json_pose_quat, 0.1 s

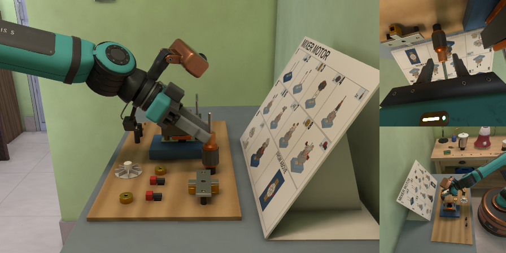R 755 192 103, 80 -7 -59, 9 100 0, 46. Camera 691 -532 379, 5 94 -34, 100 -6 -3
{"arm": {"position": [0.755, 0.192, 0.103], "rotation": [0.451, 0.040, 0.892, -0.020], "gripper": 0.046}}

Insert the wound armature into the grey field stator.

{"arm": {"position": [0.761, 0.191, 0.099], "rotation": [0.456, 0.043, 0.889, -0.023]}}
